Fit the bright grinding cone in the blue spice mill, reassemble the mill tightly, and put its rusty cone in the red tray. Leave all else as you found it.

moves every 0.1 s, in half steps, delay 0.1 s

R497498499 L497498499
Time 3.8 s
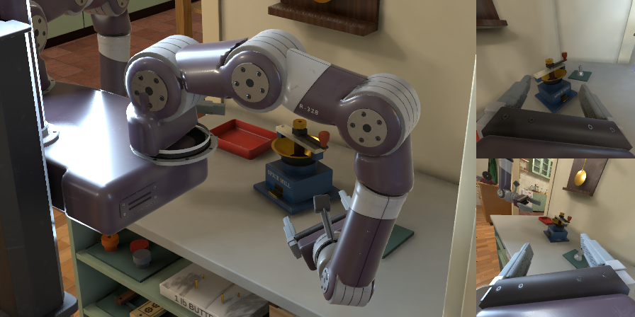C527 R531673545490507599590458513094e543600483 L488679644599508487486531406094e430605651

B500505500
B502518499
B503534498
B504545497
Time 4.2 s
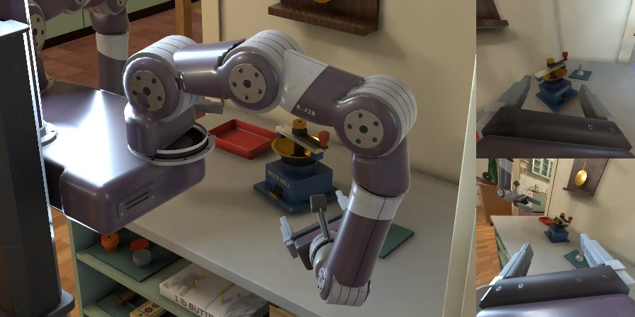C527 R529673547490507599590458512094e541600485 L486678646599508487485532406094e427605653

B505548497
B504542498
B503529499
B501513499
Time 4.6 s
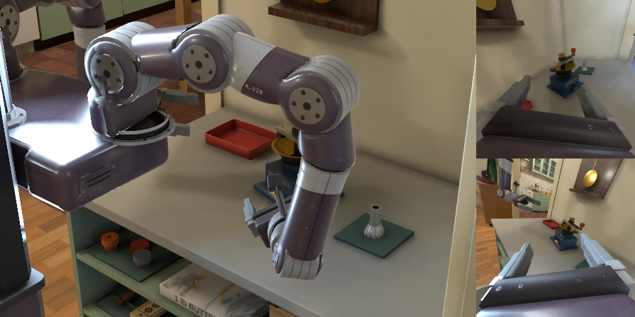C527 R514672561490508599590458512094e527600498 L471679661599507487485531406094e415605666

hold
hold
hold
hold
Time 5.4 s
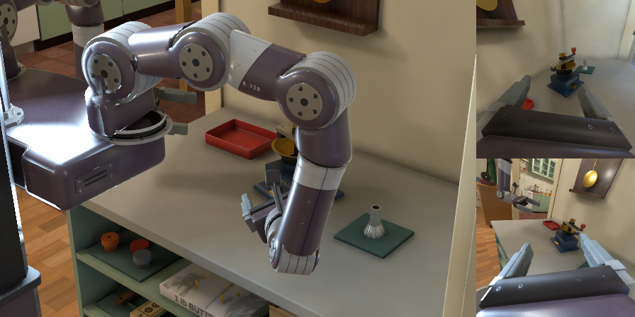C527 R514670563491508599591459512094e525599501 L471679661599508486485531406094e413605668

R518442569493506512500
R521444584490510514500
R522452593488514515500
R518462598485518514500
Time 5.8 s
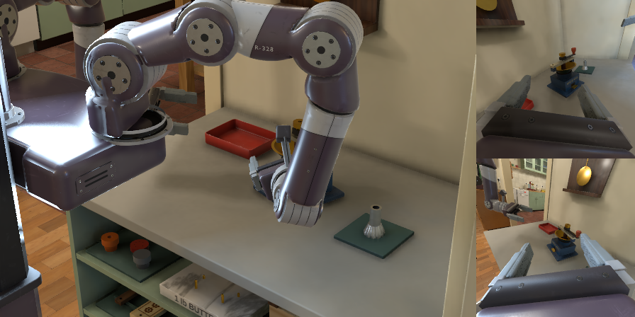C527 R519660578495513599594468509094e529586515 L471679661599508486485531406094e413605668

R513470601483520514500
R507480600480522513500
R501490597479524511500
R498504585474522507500
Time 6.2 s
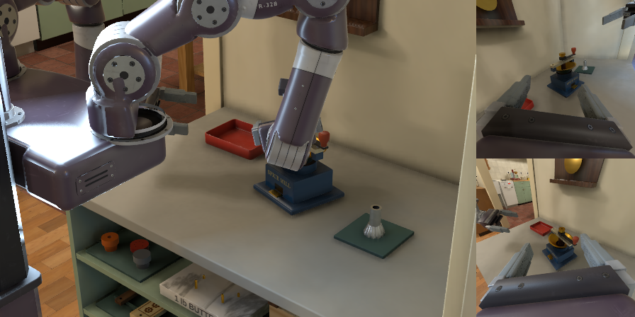C527 R522654600507526596598479499094e528573541 L471679661599508486485531406094e413605668

R495516570469520503500
R497526554467518500500
R499530546466518498500
R500530540463516498500
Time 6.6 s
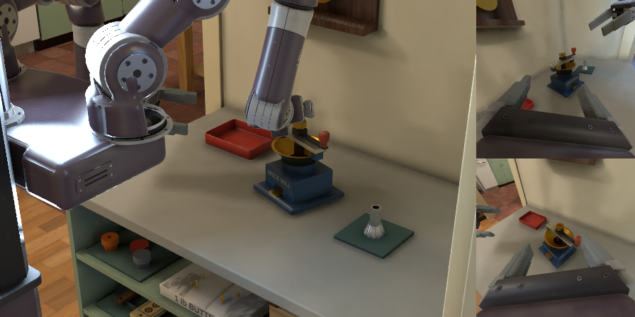C527 R522659614519546587597480490094e518564564 L471679661599508486485531406094e413605668

R499530539464518499500
R493528538465518501500
R490524540464520504500
R484522541465520508500
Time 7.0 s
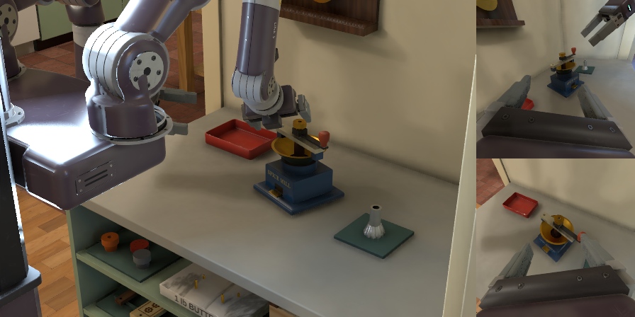C527 R521665623528566569596477483094e505559580 L471679661599508486485531406094e413605668

R474520545468518513500
R465514549470516517500
R460510549470514520500
R461506547471506521500
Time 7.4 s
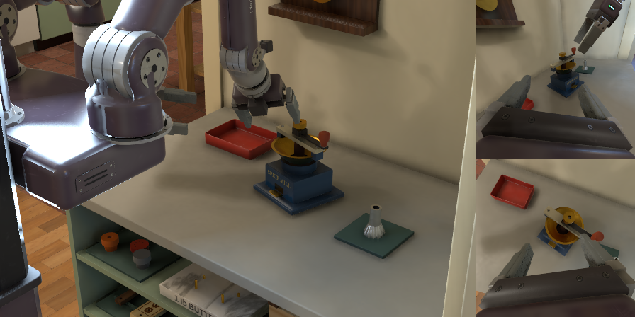C527 R515669633528583549595482476094e491555590 L471679661599508486485531406094e413605668

R468502542473500520500
R492496529471502518500
R518492517470506520500
R533488514467508519500
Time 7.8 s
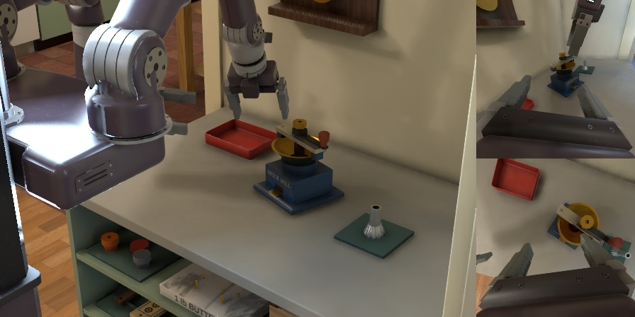C527 R512670642516594530597491476094e486554594 L471679661599508486485531406094e413605668

R542484513469510518500
R552488514470510517500
R559496514472510516500
R553508511480508510500
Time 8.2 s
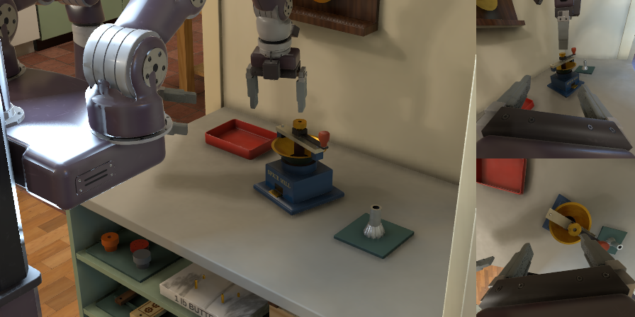C527 R521667645504600507595498470094e491561597 L471679661599508487485531406094e413605668

R540514507490506507500
R520512501497504502500
R506504498
hold
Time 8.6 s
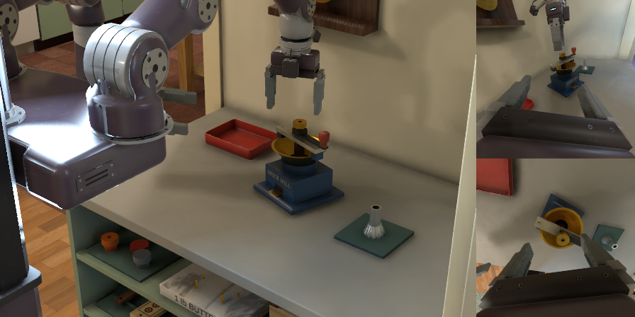C527 R529670647500600499594500467094e497573599 L471679661599508486485531406094e413605668

hold
hold
hold
hold
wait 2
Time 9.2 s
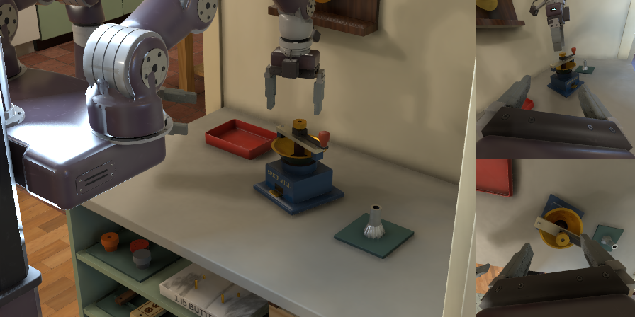C527 R529670647500600500594500467094e497573599 L471679661599508486485531406094e413605668

hold
R500496496
hold
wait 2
R510506489502500499460
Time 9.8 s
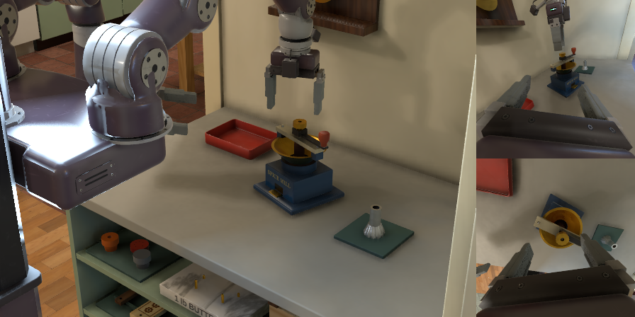C527 R529669647500600500594500467094e497572599 L471679661599508486485531406094e413605668

R519518481502500499460
R515528483502500499460
R506534491502500499489
R501532494
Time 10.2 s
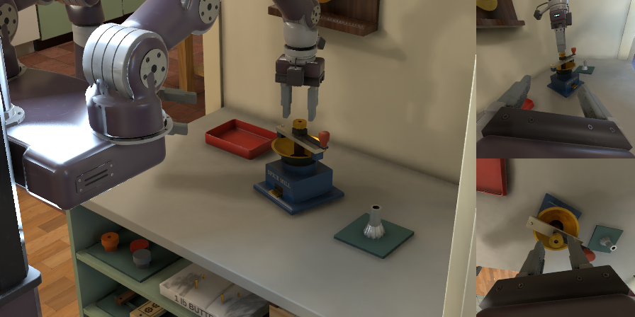C527 R531674644501600501594499467044e499574599 L471679661599508486485531406094e413605668

R500522496
R499510498
R499502498500500500500
hold
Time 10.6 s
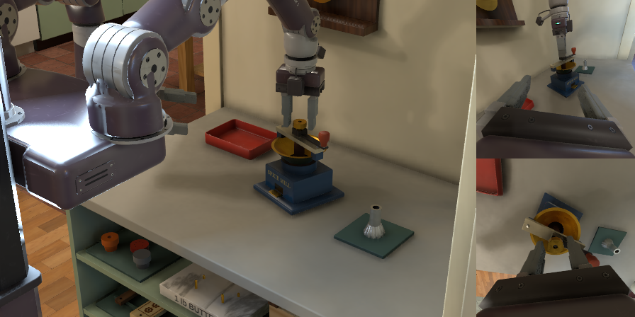C527 R532678644501600501594499467044e500577599 L471679661599508486485531406094e413605668

R499498498500500500460
R499498498500500500460
R499498498500500500471
hold
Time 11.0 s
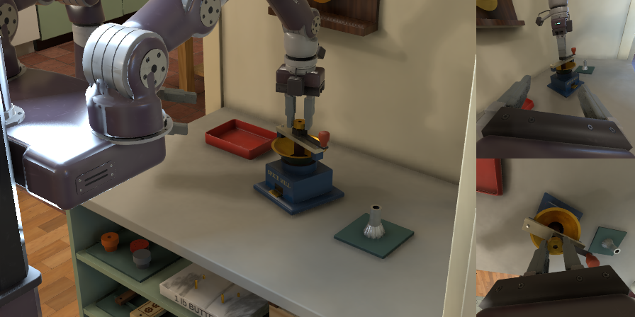C527 R532678644501600501594499467029e500577599 L471679661599508486485531406094e413605668

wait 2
R499498498500468500500
R499498498500434500500
R499498498500410500500
R499498498500398500500
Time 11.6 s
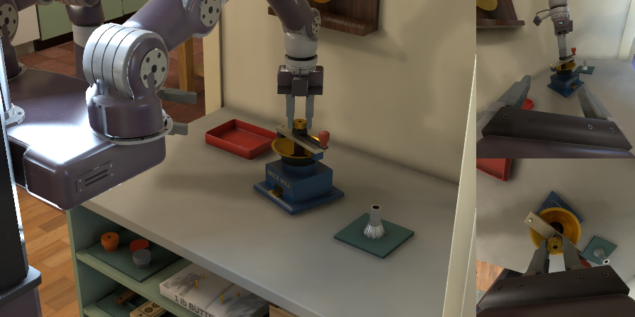C527 R532678644501600501600499497029e500577599 L471679661599508486485531406094e413605668

R496498498500392500500
R496498498499390498500
R496498498499390498500
R496498498500390500500
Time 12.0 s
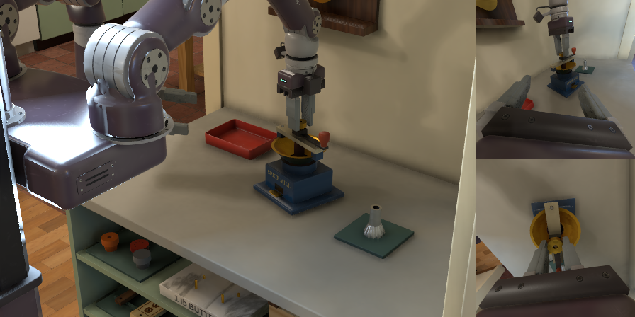C527 R532678644501600501573499569029e500577599 L471679661599508486485531406094e413605668

R495498496500388500500
R495498496500388500500
R494498494498390501500
R494498494498390501500
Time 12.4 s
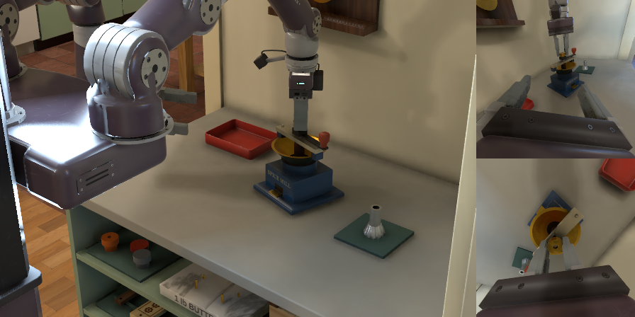C527 R532678645501600501500499600029e500577599 L471679661599508486485531406094e413605669

R494498494497390499500
R493498493497390499500
R495498492497390499500
R495498492497388499500
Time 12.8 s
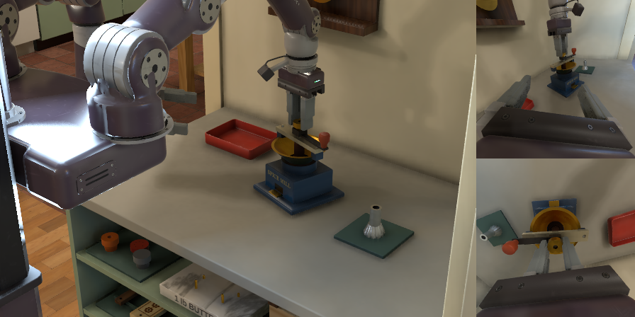C527 R532678645502600502428500569028e499577599 L471679661599508486485531406094e413605669

R495498492497390499500
R497498492496390500500
R497498492496390500500
R497498492497388499500
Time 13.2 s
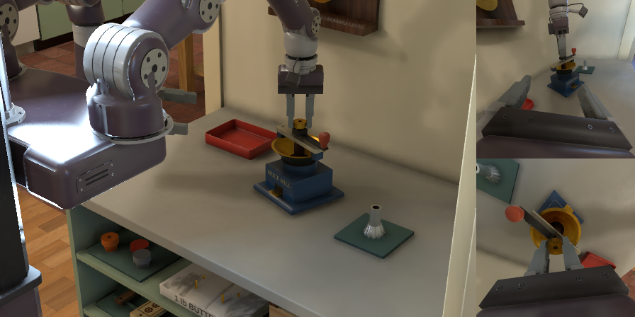C527 R532678645501600501400501496028e499577599 L471679661599508486485531406094e413605669

R497498492499390498500
R497498492499390498500
R497498492499390498500
R498498494499390498500
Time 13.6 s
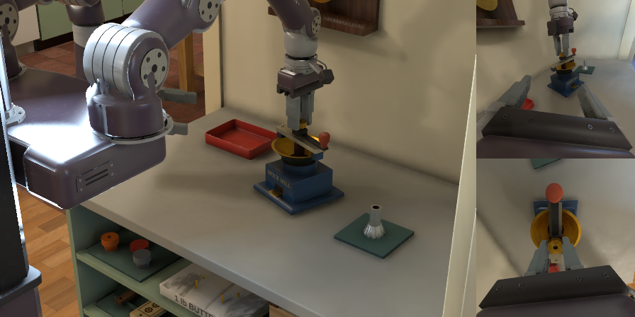C527 R532678645501600501434501425028e499577599 L471679661599508486485531406094e413605669

R498498494499388498500
R498498494499388498500
R498498494499390498500
R498498494499394498500
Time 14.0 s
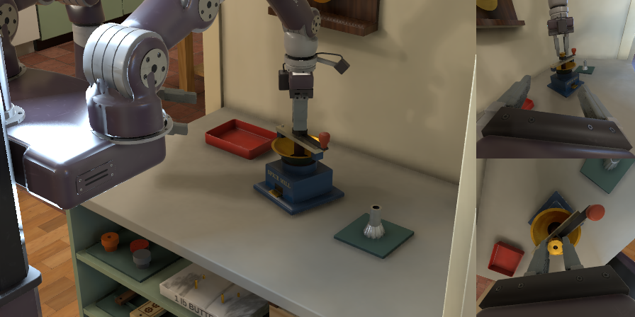C527 R532678645501600501509501400028e499577599 L471679661599508486485531406094e413605668

R498498494499408498500
R498498494497428499512
R500498496498458501500
hold
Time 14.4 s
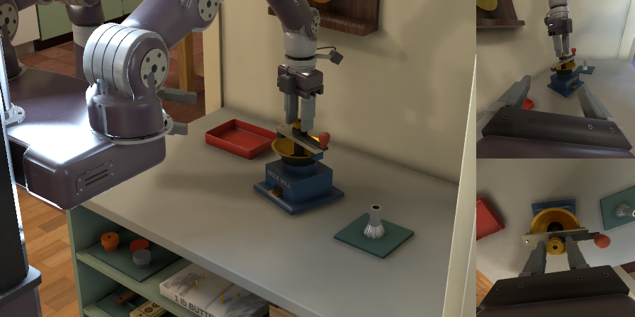C527 R531678644501600500564500423040e499577599 L471679661599508486485531406094e413605668

hold
hold
hold
R498498497500546500500
R498498497502592499500
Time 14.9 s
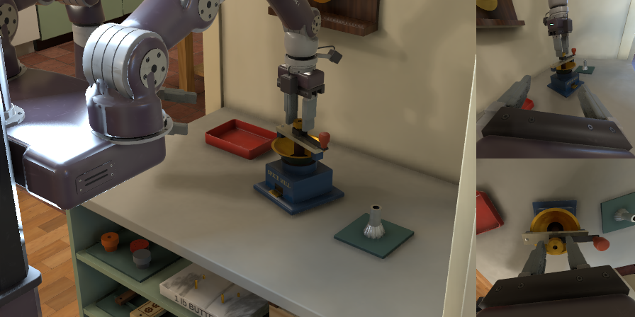C527 R532678644501600501564500423040e500578599 L471679661599508486485531406094e413605668

R501498497502612499500
R502498499500614500500
R502498499500614500500
R499498498500614500500
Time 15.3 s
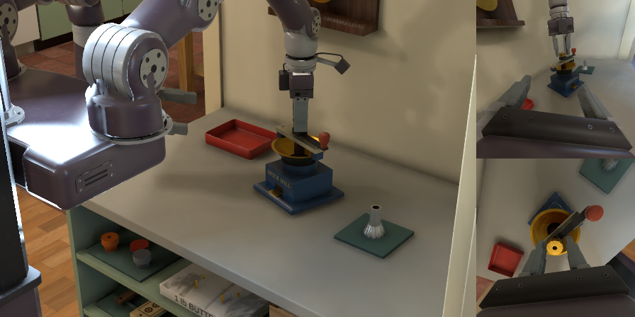C527 R532678644501600501488501401040e499578599 L471679661599508486485531406094e413605668

R499498498500614500500
R498498497500614500500
R500498496500614500500
R501498497502612499500
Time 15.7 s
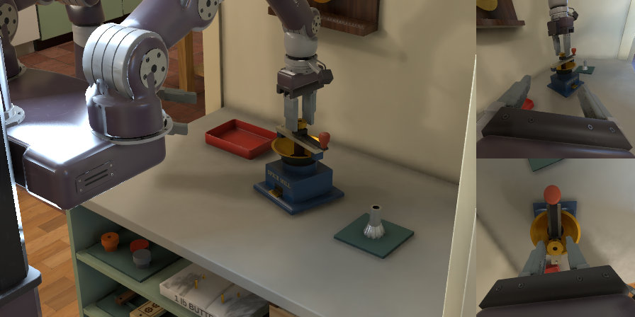C527 R532678644501600500419501442040e499578599 L471679661599508486485531406094e413605668

R501498497502612499500
R498498497501614502500
R498498497501614502500
R499498498500614500500
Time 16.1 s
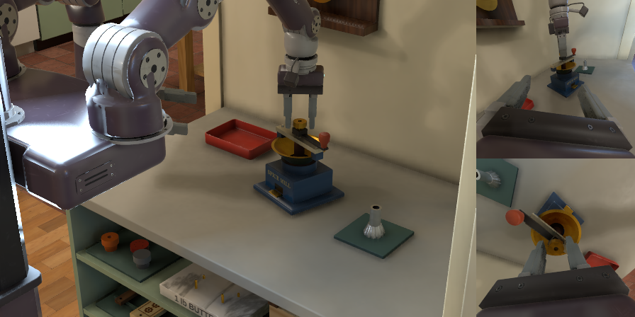C527 R532678644501600501402501521040e499578599 L471679661599508486485531406094e413605668

R499498498500614500500
R498500497502614499500
R498500497502612499500
R498498497501612502500
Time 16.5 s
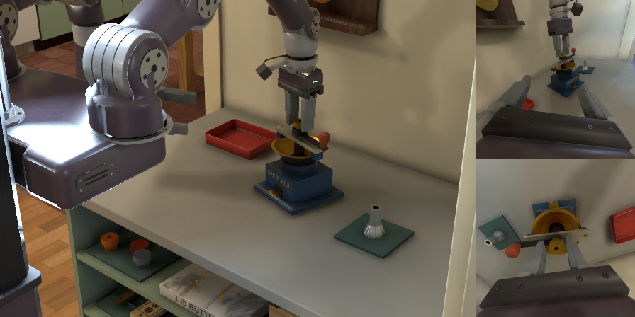C527 R532678644502600500450500586040e499578599 L471679661599508486485531406094e413605668

R499498498501614502500
R499498498502614499500
R497498499502614499500
R497498499502614499500
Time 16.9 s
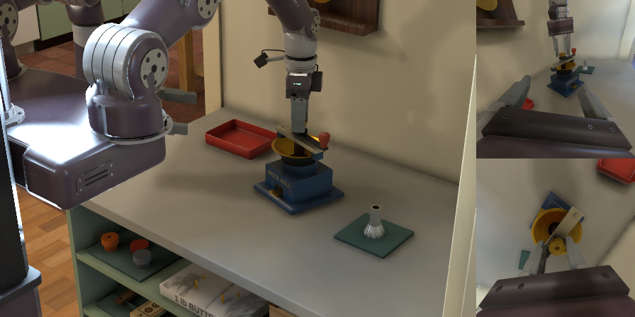C527 R532678644501600500530499595040e499578599 L471679661599508486485531406094e413605668

R499498498500612500500
R500498500501608502500
R500498500503586501500
R499498498502558499500
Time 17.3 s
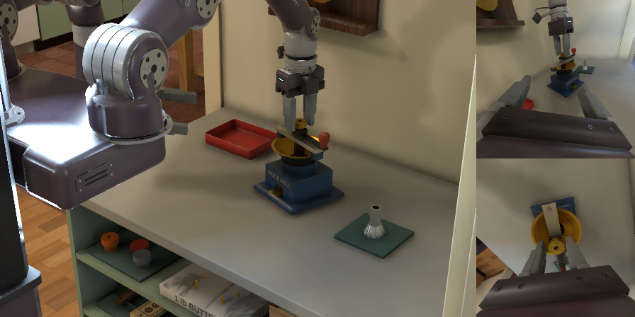C527 R531678644501600500589499546040e499578599 L471679661599508486485531406094e413605668

R498498497500530500500
R499498498500510500500
R501498497
R501498497500498500460
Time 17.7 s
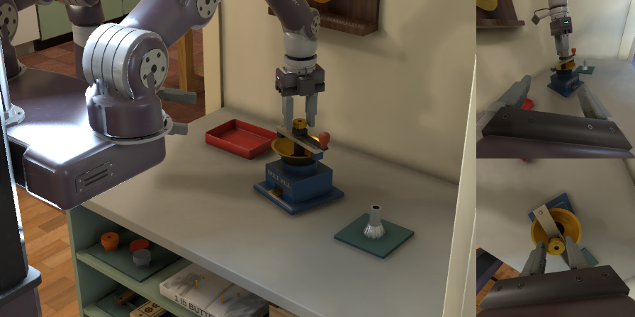C527 R531678644501600501596499527040e499578599 L471679661599508486485531406094e413605668

hold
R498498497500500500500
hold
R496498498500496500500
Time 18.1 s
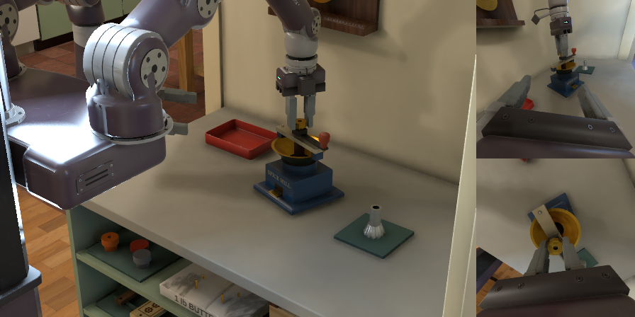C527 R532678645501600501596499528029e499578599 L471679661599508486485531406094e413605668

R496498498500470500500
R496498498500440500500
R498498497500414500500
R497498495500400500500
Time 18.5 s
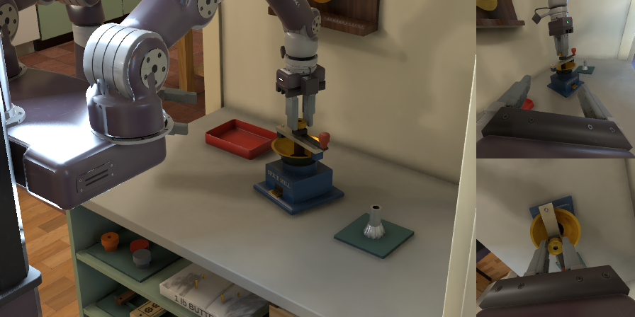C527 R532678645501600501584499554029e499578599 L471679661599508486485531406094e413605668

R497498495499394498500
R497498495499394498500
R497498495500392500500
R497498495498392501500
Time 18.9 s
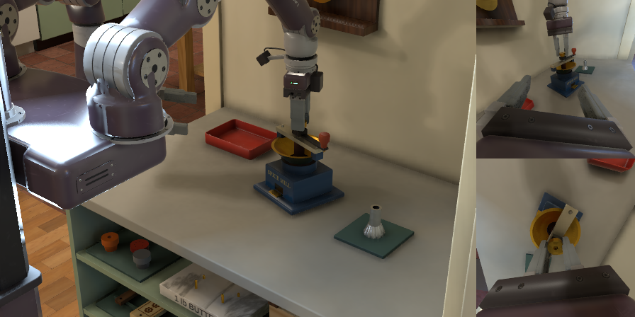C527 R532678645502600501524499597028e499578599 L471679661599508486485531406094e413605669

R497498495498392501500
R497498495498392501500
R498498494497392499500
R498498494497392499500
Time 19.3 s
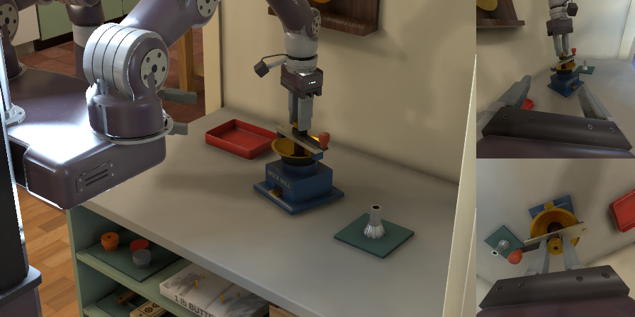C527 R532678645501600501449499586028e499578599 L471679661599508486485531406094e413605668

R498498494497394499500
R498498494497394499500
R498498494499392498500
R498498494499392498500
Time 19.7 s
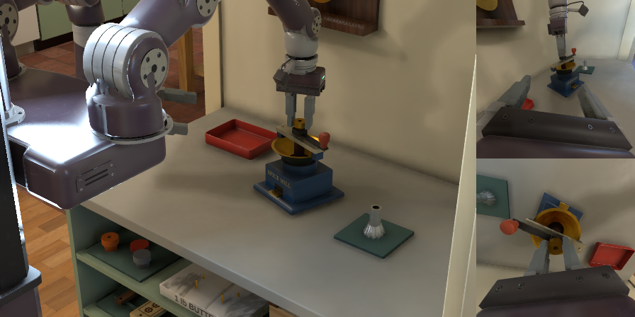C527 R532678645501600501403500526028e499578599 L471679661599508486485531406094e413605669

R500498496499392498500
R500498496499392498500
R500498496499392498500
R500498496499392498500
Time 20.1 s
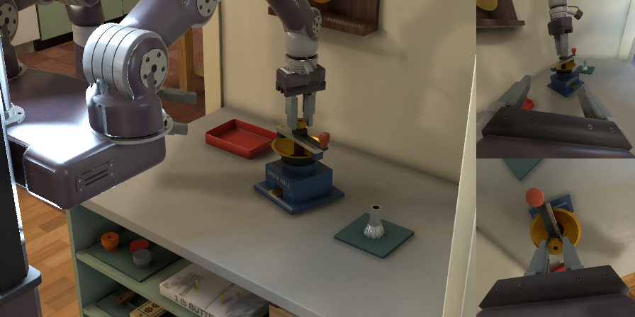C527 R532678645500600501413501451028e499578599 L471679661599508486485531406094e413605668

R500498496499394498500
R500498496499394498500
R500498496499392498500
R500498496499392498500
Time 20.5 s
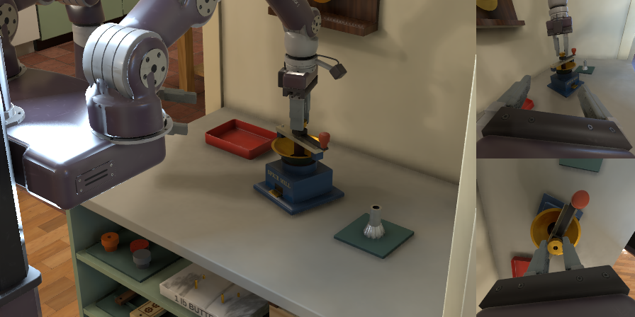C527 R532678645501600501472501404028e499579599 L471679661599508486485531406094e413605668

R498498497499394498500
R498498497499398498500
R498498497500410500500
R498498497500430500511
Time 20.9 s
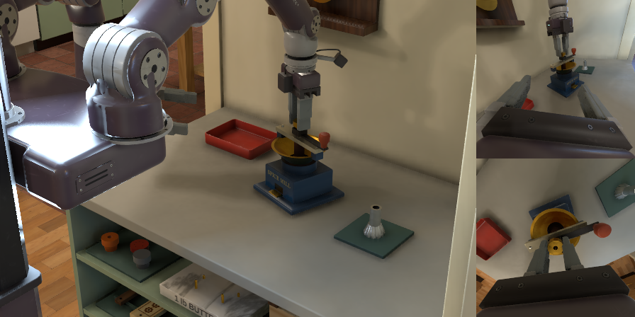C527 R532678645501600501546500411028e499578599 L471679661599508486485531406094e413605668

R499498498500460500500
hold
hold
hold
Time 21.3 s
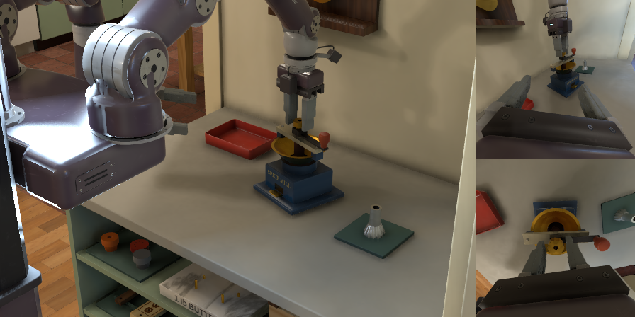C527 R532678645501600501566500425039e499578599 L471679661599508486485531406094e413605668

hold
R501498497500546500500
R501498497500592500500
R499498498500614500500
R499498498500614500500
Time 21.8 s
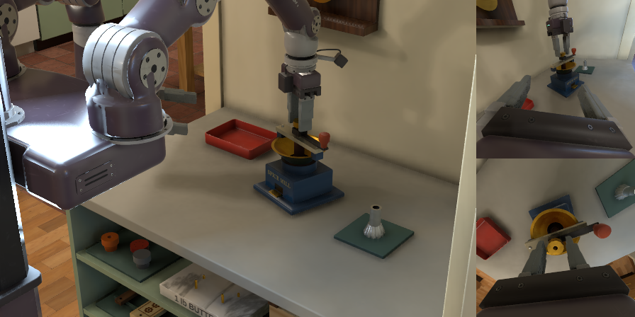C527 R532678645501600501529500404039e499579599 L471679661599508486485531406094e413605668

R499498498500614500500
R500498496502614499500
R500498496502612499500
R501498497500612500500
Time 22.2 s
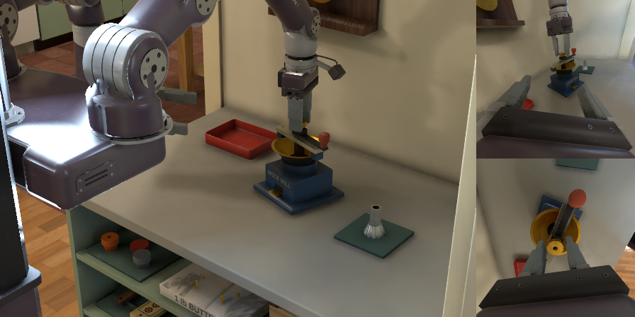C527 R532678644501600501449501414039e499579599 L471679661599508486485531406094e413605668

R499498498501614502500
R499498498500614500500
R500498496500614500500
R500498496500614500500
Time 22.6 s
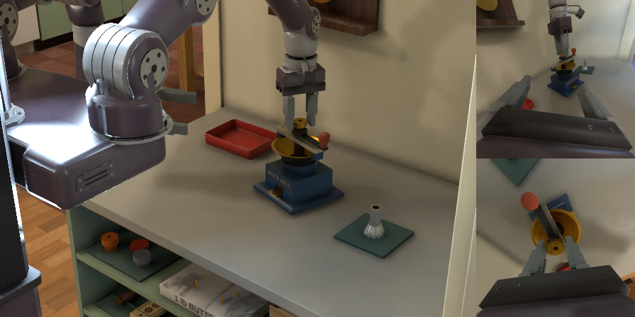C527 R532678644501600500402501480039e499579599 L471679661599508486485531406094e413605668

R498498497503614501500
R498498497503612501500
R498498497500612500500
R499498498500614500500
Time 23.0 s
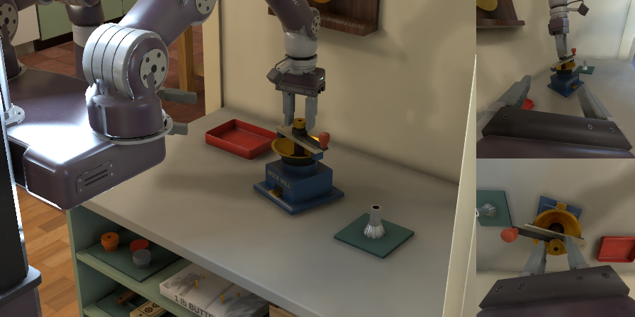C527 R532678644501600501419500558039e499578598 L471679661599508486485531406094e413605668

R499498498500614500500
R499498498503614501500
R499498498503614501500
R498498497500612500500
